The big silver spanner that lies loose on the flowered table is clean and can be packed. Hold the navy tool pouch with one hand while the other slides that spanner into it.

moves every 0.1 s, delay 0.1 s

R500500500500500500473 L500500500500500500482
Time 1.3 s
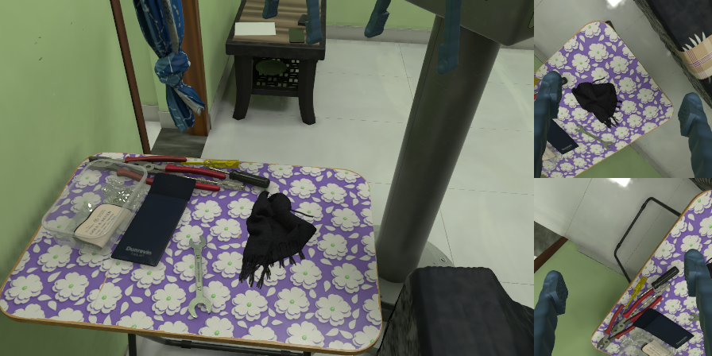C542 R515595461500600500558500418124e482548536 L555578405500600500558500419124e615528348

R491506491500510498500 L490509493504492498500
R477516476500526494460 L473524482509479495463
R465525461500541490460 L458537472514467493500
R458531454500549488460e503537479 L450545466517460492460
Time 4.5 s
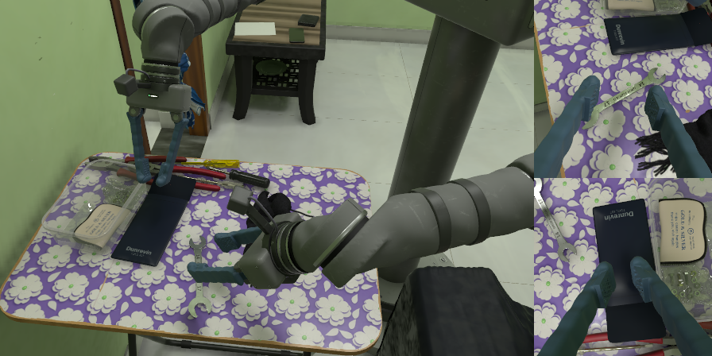C542 R454636396489587451402500521018e496586504 L482639357434563541552500585050e603589360

L483529508500498500500
L486526507
L489522506
L493518504
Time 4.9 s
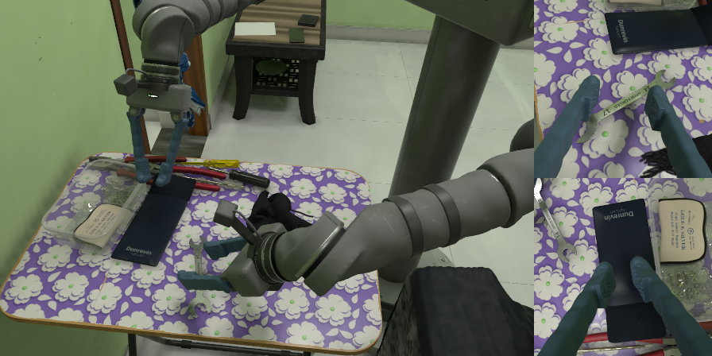C542 R454636396489587451402500522018e496586504 L476648360433563540551499586050e596592365

R499501499 L496515502499500500494
R498511495 L499510497
R498522490 L503505492500500500489
R498531487 L506501487
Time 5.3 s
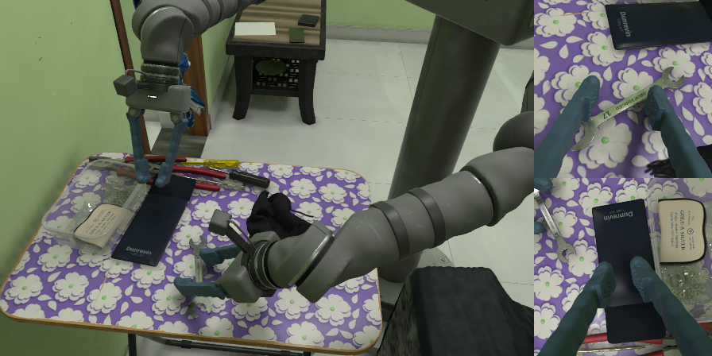C542 R454637396489587451402500522018e497586503 L475653361433563539551500586050e593593368

R497533486 L508500484500500500484
R497531488 L511500481
R498527491 L514501480499500500495
R499521494 L520501479
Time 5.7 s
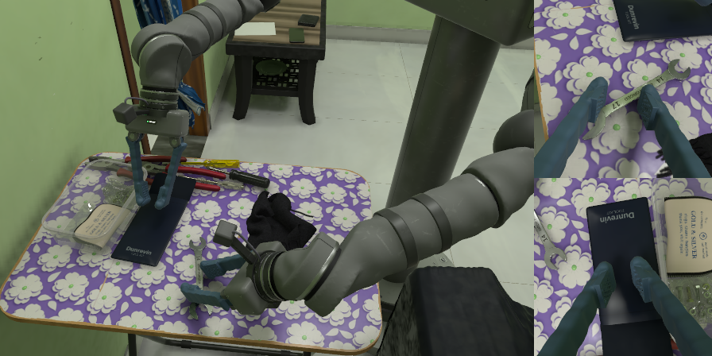C542 R453647391490587451402500521018e501587496 L477653356433563539551500586034e593592368

R499516497 L525501480500500499495
R499510498 L531501482
R501506498500501500500 L536501485501500500495
R504502494500505500500 L544502487
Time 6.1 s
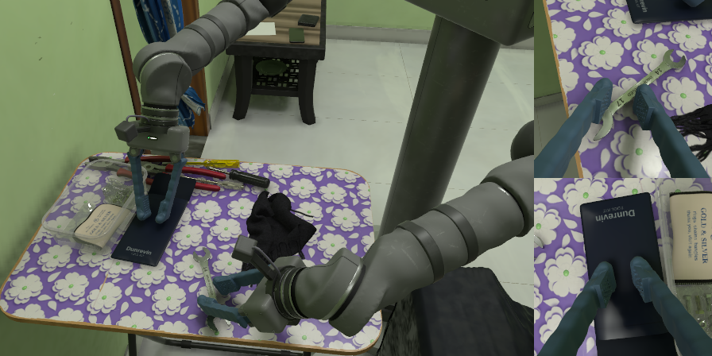C542 R453653390489587451402500521018e503588492 L484653349433563539551500586024e598592364

R508501489500509500500 L550502489500499500500
R511501485500512500500e504500493 L556503492499494497500e570509483
R512501484500514500500e504496491 L560503494498488495500
R512501484500514500500e503493489 L562503497498481492500
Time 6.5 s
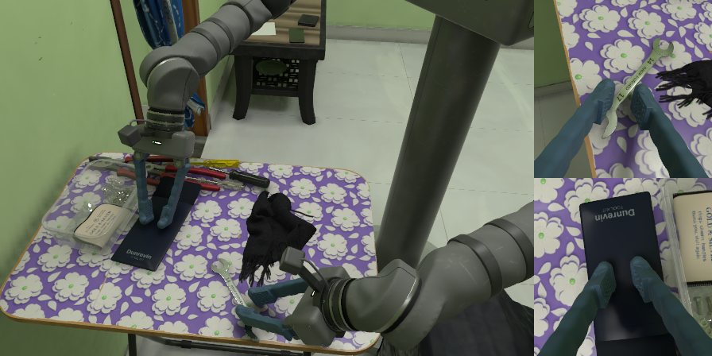C542 R455653387486587452404500529018e505589491 L499653345432563537549501587019e617595358

R512501484500513500500e504493488 L563503499498476491497
R509501488500509500500e504494491 L564503501498475490500
R504499494 L564503501498477490500
R501492498500502500500 L564503499499481490500
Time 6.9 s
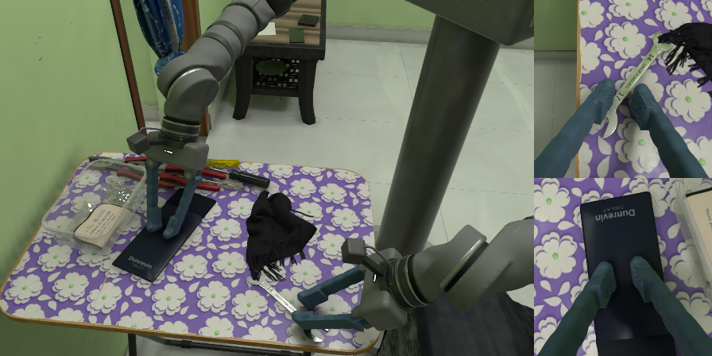C542 R458653382479587455410500543018e506587487 L520653344432571518526501597019e644592353

R501483500501501500540e491487503 L563502498500485491500
R502477504505500498540e491477497 L557502497501489493500
R504476508509500495540 L549502497501492495500
R503483507509500495540 L538502497501495497500
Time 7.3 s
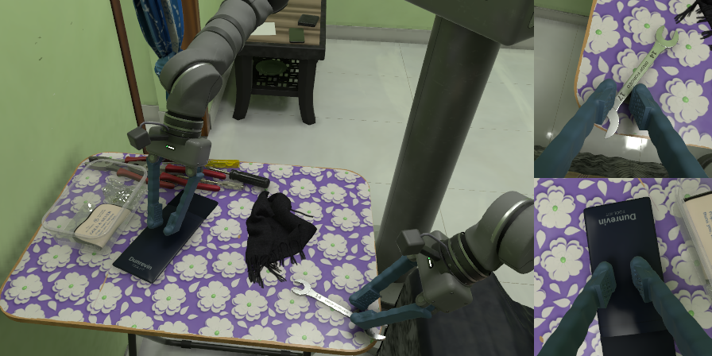C542 R459649382478587456410500545018e504583488 L541654343437577503506501600016e662582352

R502490504506500497540 L528501498501497498500
R501497501503500499540 L517501499501498499500
R500500501501500500539
hold
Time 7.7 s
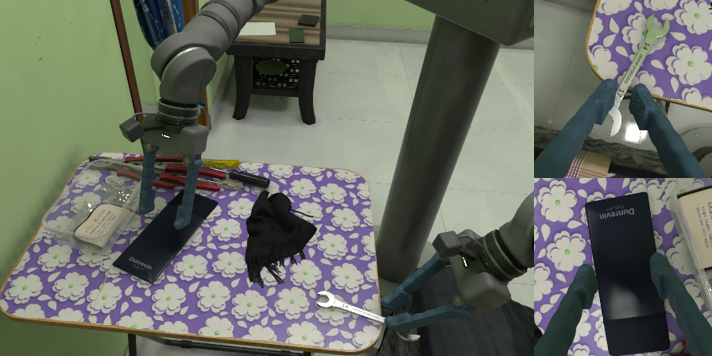C542 R460645384482591463410500545058e503577484 L551654342439579501501500600016e670576352

hold
R500500500
hold
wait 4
L501501500
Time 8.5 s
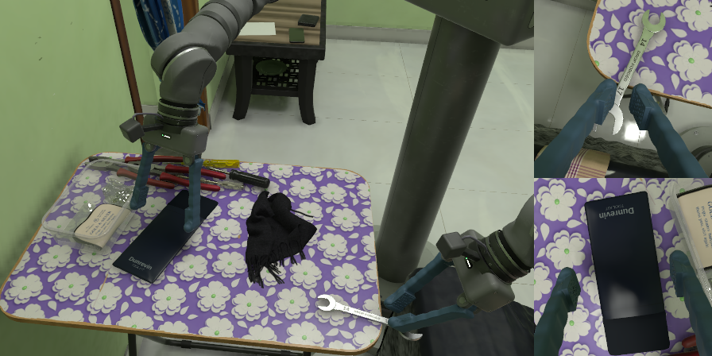C542 R460645384481591463410500545097e503577485 L552654342439579501501500600016e670576352

hold
hold
hold
hold
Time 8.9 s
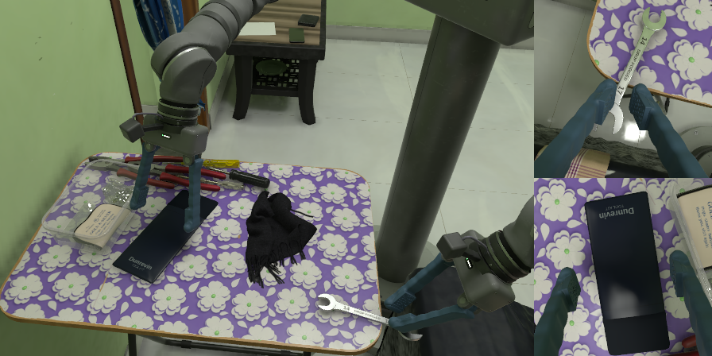C542 R460645384481591463410500545097e503577485 L552654342439579501501500600016e670575352

Re497492500
Re495485500
Re493479499
Re494477498
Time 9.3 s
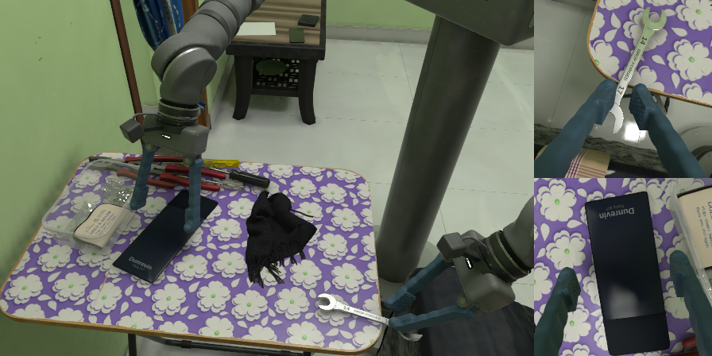C542 R460645384481591464410499545097e503575485 L552654342439579501501500600016e670575352

R500499500500500499500e495476497
Re496476496
Re498476495
Re500476494
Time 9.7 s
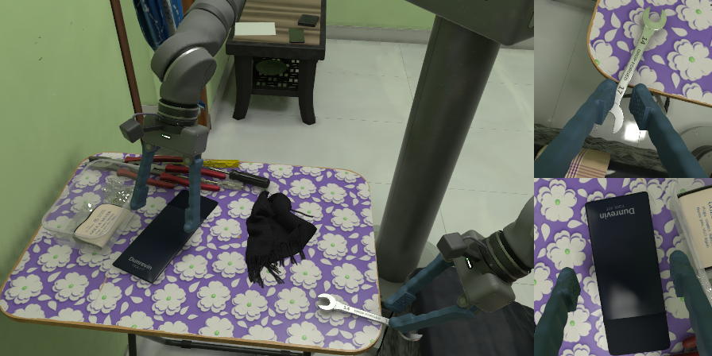C542 R460645384482591463410500545097e501568484 L552654342439579501501500600016e670575352

R500500500e501477493
Re503478492
Re504478491
Re505479490
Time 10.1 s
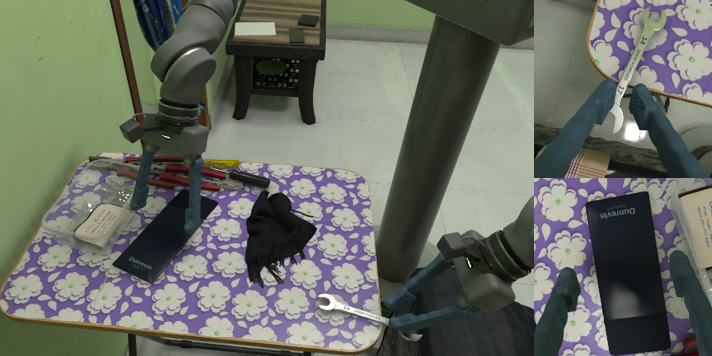C542 R460645384482591463410500545097e501560481 L552654342439579501501500600016e670575352

Re507480489
Re508482489
hold
hold
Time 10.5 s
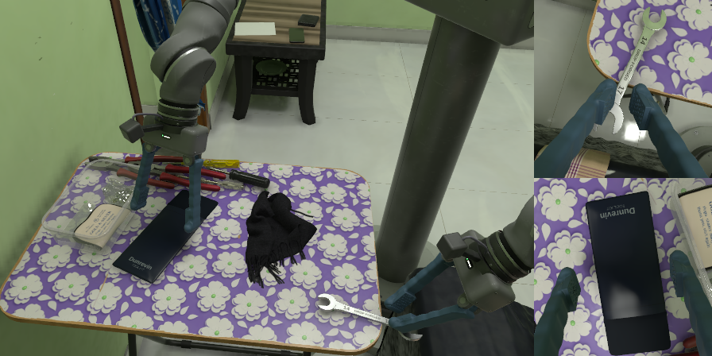C542 R460645384482591463410500544097e503553478 L552654342439579501501500600016e670575352

hold
hold
R500500500
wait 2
L499500500500506500500
L498500499500511500500
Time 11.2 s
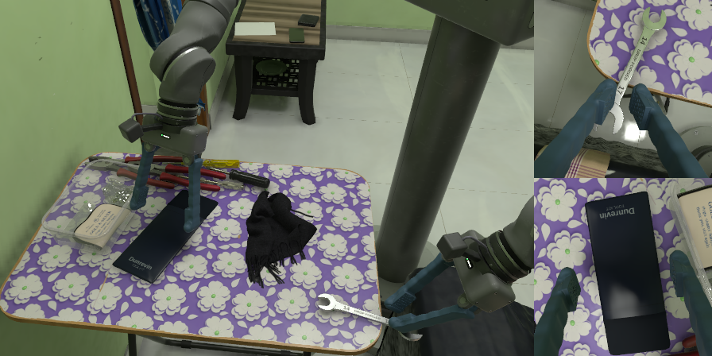C542 R460645384482591464410500545097e504552477 L552654342439579501501500600016e670575352

L497500498500516500500
L497500497500517500500
L497500497500518500500
L498500498500516501500
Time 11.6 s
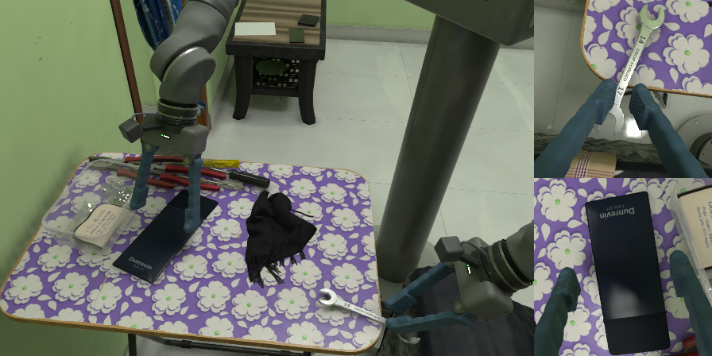C542 R460645384482591464410500545097e504552477 L552654341440579510516500599016e668576352

L500500499500512501500
L503500498
L505500498
L506501498
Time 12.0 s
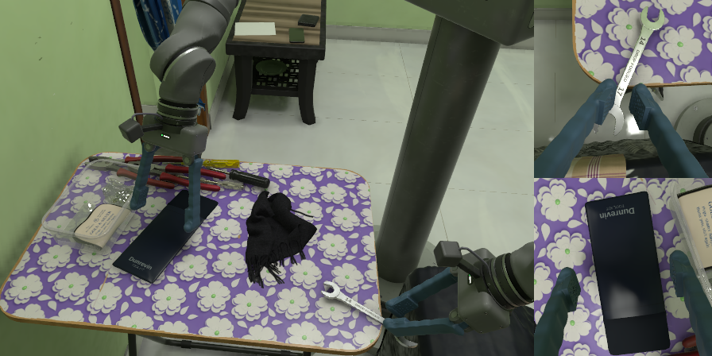C542 R460645384482591464410500545097e504552477 L551654341441579519531500595016e666578351

hold
L502500499
hold
hold
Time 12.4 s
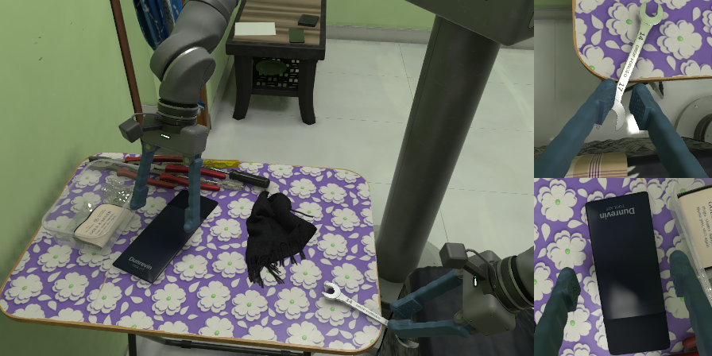C542 R460645384482591464410500545097e504552477 L553655340441579519531500595016e667577351

hold
L500497500500500500506
L500493500
L496493500
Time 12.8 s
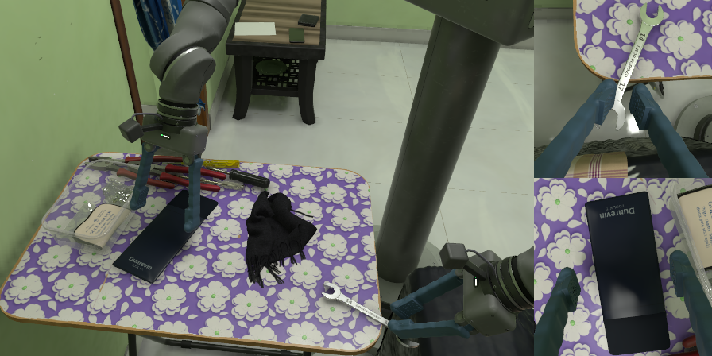C542 R460645384482591464410500545097e504552477 L553654340441579519531500595016e667577351

L492496500
L489499500
L489501500
L492503500
